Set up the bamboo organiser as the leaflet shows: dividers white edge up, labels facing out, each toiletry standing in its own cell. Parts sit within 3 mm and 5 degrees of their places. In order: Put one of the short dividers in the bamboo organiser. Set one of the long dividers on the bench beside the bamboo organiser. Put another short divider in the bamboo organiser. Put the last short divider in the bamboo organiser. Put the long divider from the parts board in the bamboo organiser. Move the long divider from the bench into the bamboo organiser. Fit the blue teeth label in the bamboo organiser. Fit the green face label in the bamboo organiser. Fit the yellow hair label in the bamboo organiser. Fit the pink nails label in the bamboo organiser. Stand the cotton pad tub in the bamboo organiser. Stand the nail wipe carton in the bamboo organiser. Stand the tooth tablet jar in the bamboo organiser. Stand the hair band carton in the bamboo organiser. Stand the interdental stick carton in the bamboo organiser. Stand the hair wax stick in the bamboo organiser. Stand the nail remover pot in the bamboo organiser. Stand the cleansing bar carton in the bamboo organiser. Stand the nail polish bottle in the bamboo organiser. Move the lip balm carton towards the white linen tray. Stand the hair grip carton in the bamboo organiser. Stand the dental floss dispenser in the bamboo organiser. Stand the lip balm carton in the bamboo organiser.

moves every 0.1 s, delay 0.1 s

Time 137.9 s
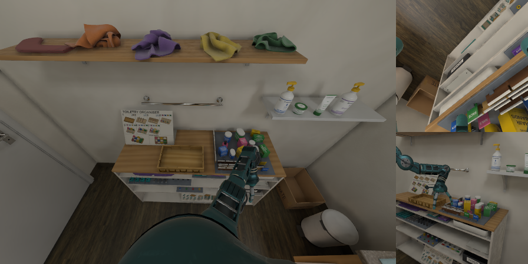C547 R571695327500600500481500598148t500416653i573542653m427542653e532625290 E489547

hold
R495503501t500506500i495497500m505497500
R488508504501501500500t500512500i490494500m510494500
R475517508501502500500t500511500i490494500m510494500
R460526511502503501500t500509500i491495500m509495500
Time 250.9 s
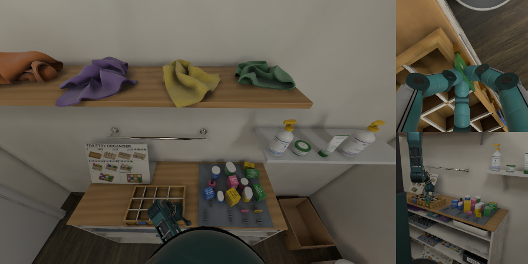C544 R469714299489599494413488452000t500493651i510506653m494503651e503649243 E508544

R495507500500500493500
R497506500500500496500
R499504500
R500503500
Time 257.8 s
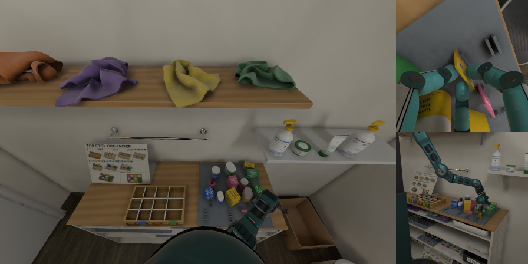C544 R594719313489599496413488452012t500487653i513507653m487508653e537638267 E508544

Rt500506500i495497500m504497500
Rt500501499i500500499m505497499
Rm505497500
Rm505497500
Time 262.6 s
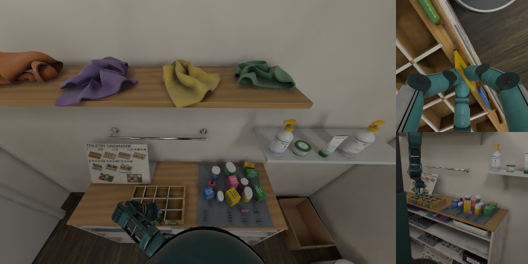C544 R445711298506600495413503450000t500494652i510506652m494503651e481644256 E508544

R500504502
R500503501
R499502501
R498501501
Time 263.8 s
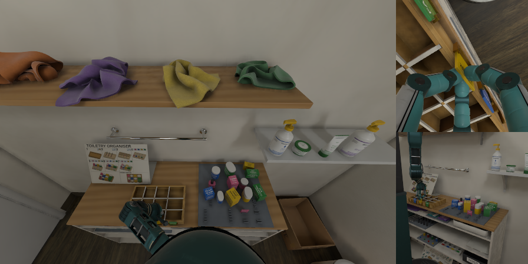C544 R445716299495600495413493451000t500494652i510506652m494503651e484645256 E508544

R501504500
R500503500
R500502500
hold
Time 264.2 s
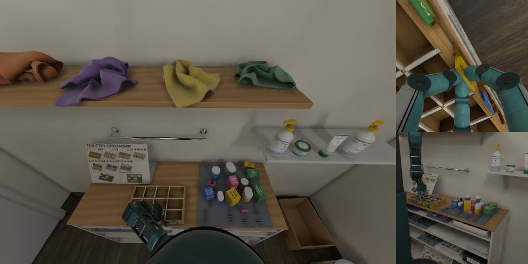C544 R445717299493600495413491451000t500494651i510506652m494503651e486646255 E508544

hold
Rt500491500i506503500m494503500
hold
Rt500490501
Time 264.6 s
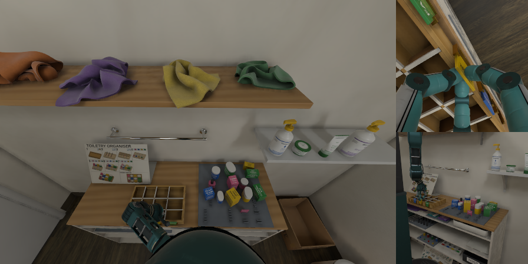C544 R445717299493600495413491451004t500491651i512507652m493504651e486646255 E508544

Rt500487502i506503499m494504500
Rt500486503i503502500m492504501
Rt500485503i501501501
Rt500485503
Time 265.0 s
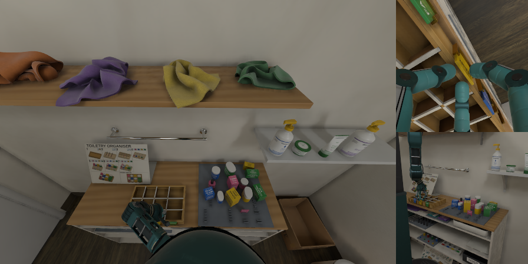C544 R445717299493600495413491451021t500481651i517510652m485509651e486646255 E508544

Rt500488504m499501501
Rt500493504
Rt500500504
Rt500505503
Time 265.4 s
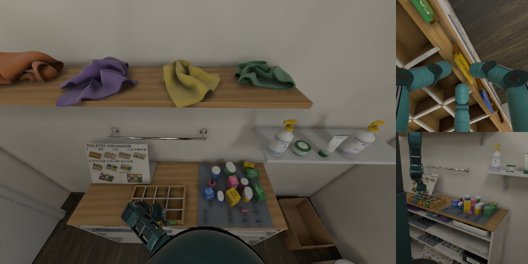C544 R445716299493600495413492451026t500476653i517510653m483510653e486646255 E508544

Rt500507502
R500503499t500510499
R499494498t500509497
R498484498t500502496
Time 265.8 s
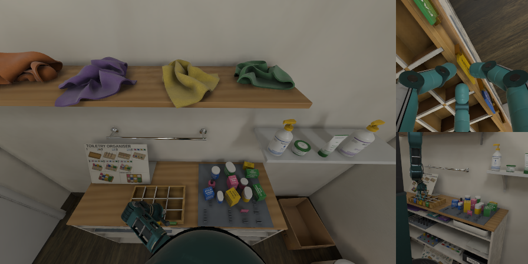C544 R445716299493600495413492451020t500485654i517510653m483510653e485646255 E508544

R499485500t500496498
Rt500493500
Rt500495501
Rt500497501
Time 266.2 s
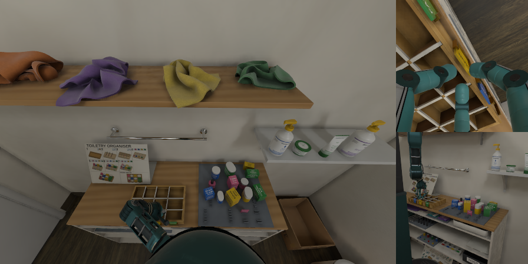C544 R445711299493600495413491451022t500482652i517510653m483510653e487646254 E508544

R501500500t500499500i498499499m501499499
R509500500501503500500t500503499i494497498m505497498
R521499501502508499500t500501500i499500500m501499500
R539499501503514498500t500503499i496498498m504498498
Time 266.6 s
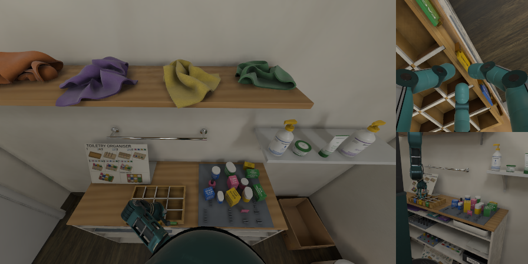C544 R448711299493600496412492454018t500482652i514508652m485509652e488646253 E508544

R554499501504520498500t500499501i502501501m499501501
R562501501505524498500
R564502501506527497500
R565504502506530497500
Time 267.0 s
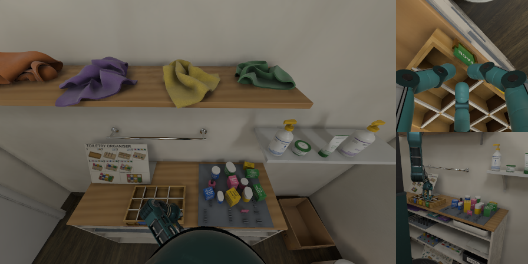C544 R471711300495600504401496483019t500482652i515509652m485509652e499649247 E508544

R564506502506533497500
R563507501506536498500
R562507501506538498500
R560506501507540498500
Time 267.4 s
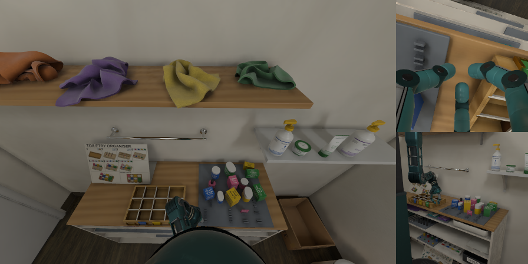C544 R500714300502599513406498534019t500482653i515509653m485509652e506649238 E508544

R557505502507541499500
R555505502508542499500
R553504502509543500500
R553503503510545501500
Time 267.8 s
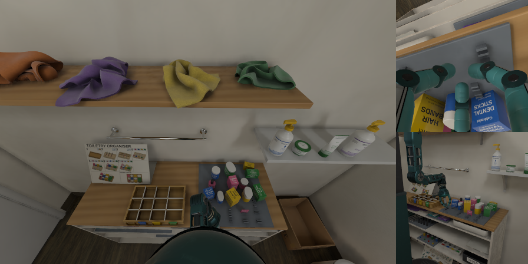C544 R522716301512598519437493577019t500482653i515509653m485509652e505649238 E508544

R554502504510547501500
R553499505511548502500
R552497506512548502500
R550494509512548503500
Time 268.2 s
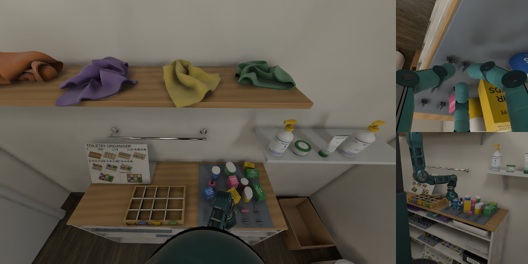C544 R548716302525594522511475596019t500482653i515509653m485509652e507649246 E508544

R547490512512548503500
R543485518510547504500
R537483522508543504500
R524491516504528503500
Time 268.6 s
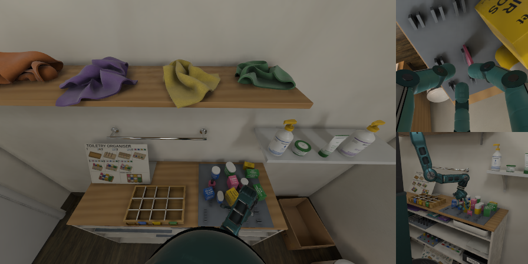C544 R569711309534593516571464560019t500482653i515509653m485509652e518646258 E508544

R510502508501513502500
R502504502
hold
hold
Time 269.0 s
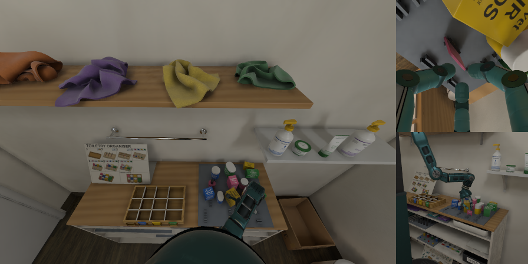C544 R573711312534593511583465544019t500482653i515509653m485509652e525643264 E508544

R500500500
hold
hold
R500503500
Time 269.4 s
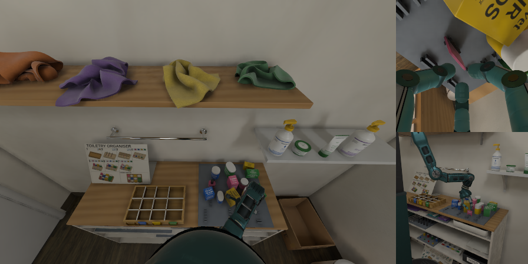C544 R573711312534593511582465544019t500482653i515509653m485509652e525643264 E508544

R500506500
R500509500
R500512500
R501514500
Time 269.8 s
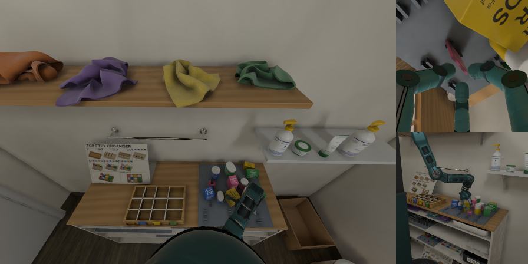C544 R573714312534593511582465545019t500482653i515509653m485509652e525643264 E508544

R501514500
R500511500
R499507500
hold
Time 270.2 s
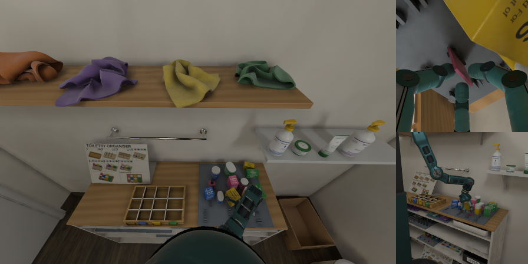C544 R573720312534593511582465545019t500482653i515509653m485509652e526643265 E508544

hold
hold
Rt500505500i495497500m504498500
hold
Rt500505500m504497500
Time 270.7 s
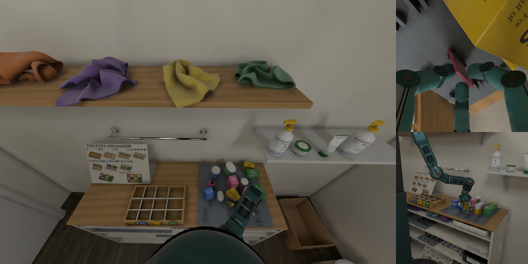C544 R573720312534593511582465545016t500484653i514508653m486508653e526643265 E508544

Rt500505500i495497500m505497500
Rt500505500i495497500
Rt500505500i499500500m505497500
Rt500506499m506497499
